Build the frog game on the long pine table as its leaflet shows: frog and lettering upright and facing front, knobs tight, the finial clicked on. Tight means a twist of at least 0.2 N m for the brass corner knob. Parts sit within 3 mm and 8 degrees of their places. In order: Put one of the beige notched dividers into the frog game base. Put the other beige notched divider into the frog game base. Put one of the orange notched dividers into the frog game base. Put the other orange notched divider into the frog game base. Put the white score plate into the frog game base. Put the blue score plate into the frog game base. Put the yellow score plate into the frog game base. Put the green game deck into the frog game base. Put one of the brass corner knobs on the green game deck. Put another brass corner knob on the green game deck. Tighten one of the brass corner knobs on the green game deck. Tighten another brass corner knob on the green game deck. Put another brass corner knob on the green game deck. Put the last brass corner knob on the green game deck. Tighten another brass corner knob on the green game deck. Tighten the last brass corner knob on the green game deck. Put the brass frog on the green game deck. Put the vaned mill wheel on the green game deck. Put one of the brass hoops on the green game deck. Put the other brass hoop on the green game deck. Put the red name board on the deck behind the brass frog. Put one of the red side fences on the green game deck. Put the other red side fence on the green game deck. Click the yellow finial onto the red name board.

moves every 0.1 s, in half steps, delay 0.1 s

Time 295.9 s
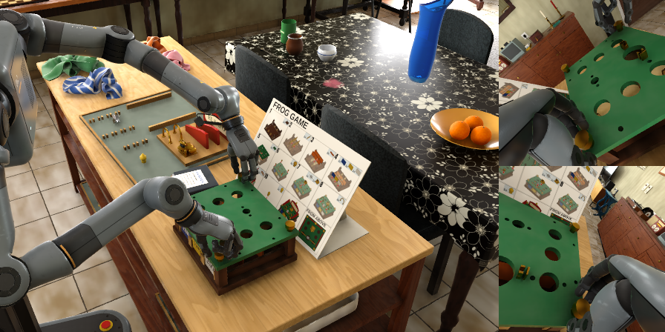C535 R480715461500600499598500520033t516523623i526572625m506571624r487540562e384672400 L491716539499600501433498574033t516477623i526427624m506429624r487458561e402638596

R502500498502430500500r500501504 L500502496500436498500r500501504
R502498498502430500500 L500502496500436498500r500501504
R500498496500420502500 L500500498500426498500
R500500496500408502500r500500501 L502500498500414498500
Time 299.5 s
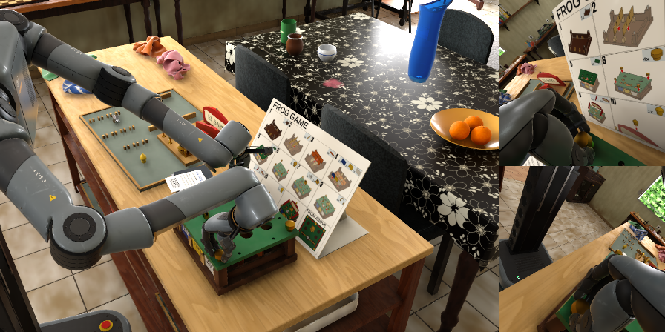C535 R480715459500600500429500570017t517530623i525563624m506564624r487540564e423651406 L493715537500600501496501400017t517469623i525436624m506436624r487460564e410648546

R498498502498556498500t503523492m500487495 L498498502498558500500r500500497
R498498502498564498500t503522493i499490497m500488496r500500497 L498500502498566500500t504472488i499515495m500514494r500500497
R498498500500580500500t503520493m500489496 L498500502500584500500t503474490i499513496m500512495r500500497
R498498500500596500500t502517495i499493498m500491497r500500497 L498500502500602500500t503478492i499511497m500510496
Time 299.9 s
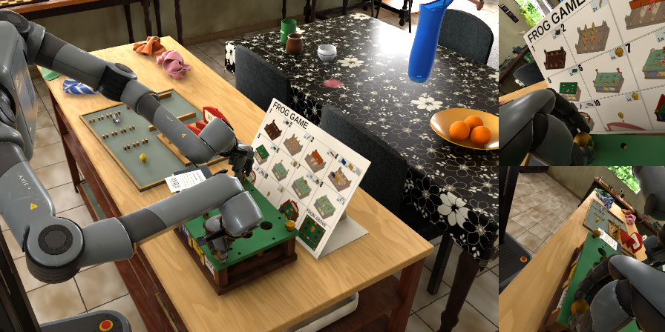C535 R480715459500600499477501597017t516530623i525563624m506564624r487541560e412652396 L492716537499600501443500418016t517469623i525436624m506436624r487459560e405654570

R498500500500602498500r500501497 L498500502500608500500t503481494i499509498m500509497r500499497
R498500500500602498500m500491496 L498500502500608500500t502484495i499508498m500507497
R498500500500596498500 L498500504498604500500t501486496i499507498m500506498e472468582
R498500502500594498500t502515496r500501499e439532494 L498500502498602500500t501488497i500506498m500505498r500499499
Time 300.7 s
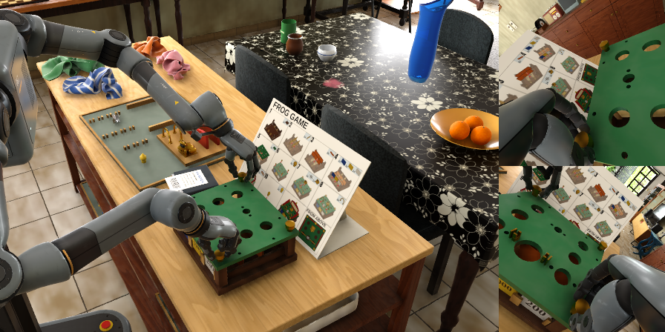C535 R480715460500600500589500546018t516530623i525563624m506564625r486542556e389660391 L492716538499600501410499544018t518470623i525435624m506436624r486458557e398642597

R498500500498562498500 L498500504498562500500t502479493i499511497m500510496
R500500500498560500500 L500500504500562500500t502479493
R500500500498562500500t502515495i499492497m500490496 L500498504500566500500t502477492i499513496m500511496
R500500500498566500500t502517495i499491498 L502498502500570502500e522534444
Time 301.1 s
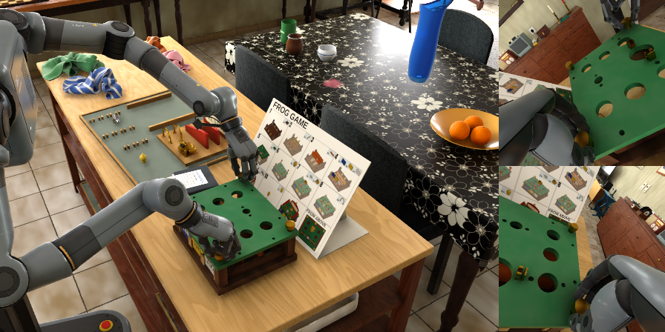C535 R480715460501600501600499493018t517530623i525564624m506565625r486543556e384676405 L492716538500600501448499585017t518469623i525435624m506436624r486457556e404637592

R498500500498564502500t502518494i499490497m500489495 L500498502500568502500t501479492i499512496
R498498500498540502500t502520493m500488495 L498498500500544500500t501481493m500510496
Lt501483494i499511497m500509496
R496498500498502500500t502516495i499492497m500491496 L498498500500502500500i499509497
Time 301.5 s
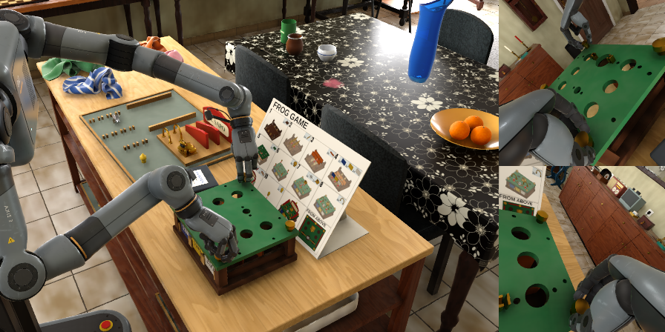C535 R480715460500600500593500463017t516530623i525563624m506564624r486543556e385681414 L492716538500600500478500598017t518469623i525436624m506436624r486457556e408640584

Rt502513496i499493498m500492497 Lt500483495m500508497
Rt502515496i499492498m500491497
Rt502518494i499490497m500489496
Rt502519493m500488495
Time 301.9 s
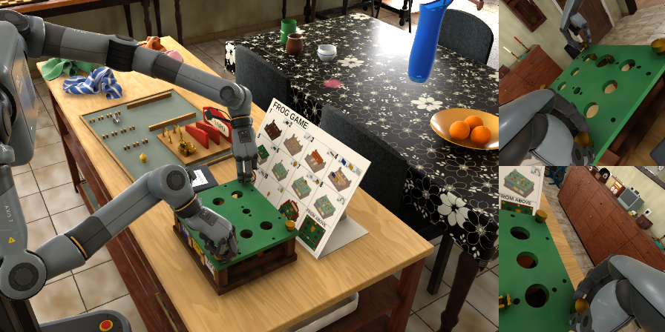C535 R480715460501600500593499463018t517531623i525564624m506565625r486543556e386681414 L492716538500600500478500598017t517469623i525435624m506436624r486457556e408640583

Rt502518494 L498498502
Rm500489496
Rt502517495 Lt501484495
Lt501485495m500508497
Rt501516495i499491497 Li499509498
Rm500490496
R498500500500498500500t501508498i500496499m500495498 L498498502500498500500t500492498i500504499m500504499
R498500500500494500500t501500500i500500501m500499500 L498498500500496500500t500500501i500500499m500501500
R498498500500490500500t500499500i500501500m500501500 L498498500500492500500t500501500i500499500m500499500
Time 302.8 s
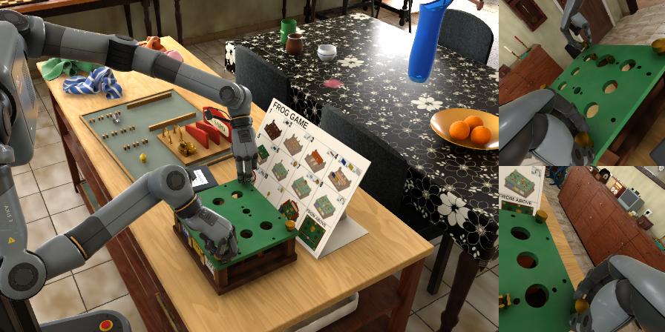C535 R480715460501600500593499464019t517530623i525565625m506565625r486543556e386681414 L492716538500600500476500597019t517470624i525434624m506435625r486457556e408640584

R498500500500488500500t500499500i500501500m500502500 L498498500500490500500t500501500i500499500m500499500
R498500500500478502500t499498500i500502500m500502500 L500500502500478500500t500502499i500498500m500498499
R498500500500460502500t500497500i500503500m500503500 L500500500500460500500t500503500i500498500m500498500
R498500500500448500500t500495500i501506500m500505500r500499504 L498498500500446500500t500506500i501494500m500495500r500501504
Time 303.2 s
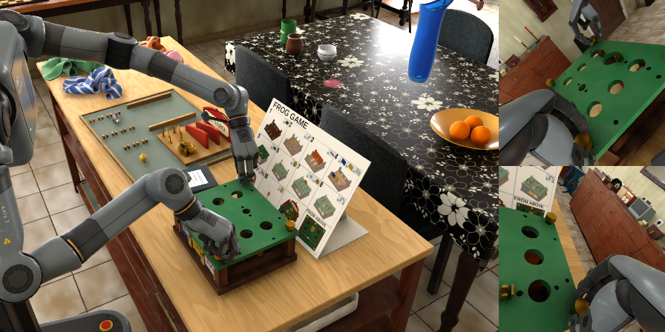C535 R480715460500600499598500483024t517527623i525567625m506568625r486543556e385679409 L492716539500600501459499591024t517472623i525432625m506433624r486457556e405640589

R498498498500440498500i500504500m500504500r500499505 L498500498500440500500i501494500m500496500r500501505
R498498498502436500500t500497500m500502500r500500506e504448440 L498500498500438500500i500496500r500500506
R500498498502434500500r500499506 L498500498500436500500i500501500r500501505e478506526
R500500498502432500500t500499500r500499505 L500500496498434498500r500501505
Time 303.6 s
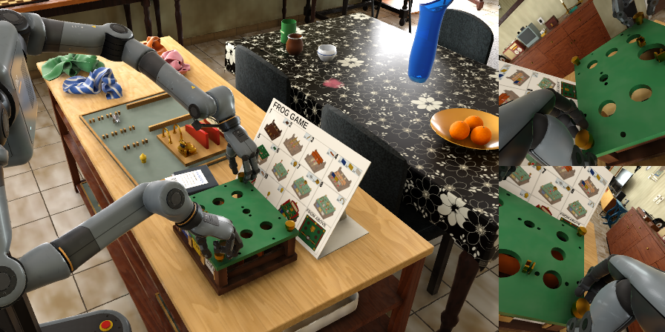C535 R480715460501600499597500524032t517523623i526571625m506571625r487542562e385671400 L491716539499600501426498567033t517477623i526426625m506429624r487458562e402637596

R500500498502428500500 L500502496498428498500
R500498498500424500500r500499502 L502500498500424498500
R500498498500418502500 L502500498500418500500
R502500496500412502500e565432487 L502502498500412500500e503544458
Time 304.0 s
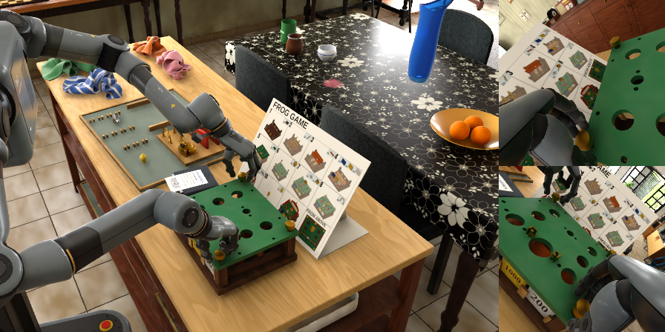C535 R479715460501600498563501578032t517523623i526571625m506571625r487540566e395651387 L491715538499600500400499510032t517477623i526429625m506429624r487459566e397649595

R506498496502408502500 L504502500502406500500
R504498498502402502500 L504502500502402500500r500500501
R502496500502396502500 L502502500502396500500e532522410
R502496502502392502500 L500502500502392500500
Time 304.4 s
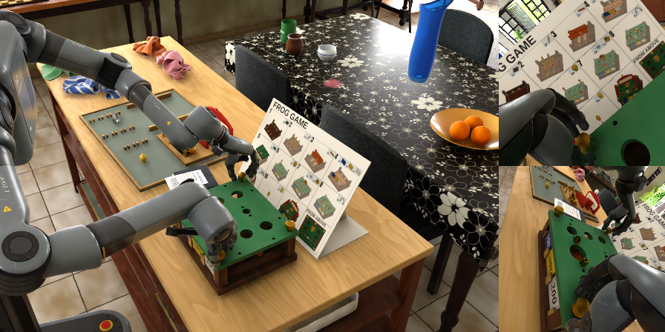C535 R480715459502600499495501600032t517523623i526571625m506571625r487540567e409648392 L492716538500600500420500440032t517477623i526429625m506429624r487459567e401656579

R502498502502392502500 L502500500502394502500
R502498502500396502500 L500502500500396502500e539478371
R500498502500414502500 L496500498502414502500e535458391
R500498502498454502500 L494498498502456502500
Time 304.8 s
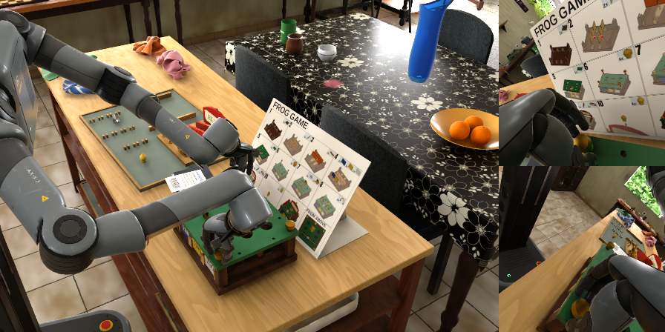C535 R480715459501600501428500570032t517523623i526571625m506571625r487540567e423649405 L493716538501600500482500402032t517477623i526429625m506429624r487459567e408652555

hold
L496498502500498502500
R498498502500500500500
R500500500
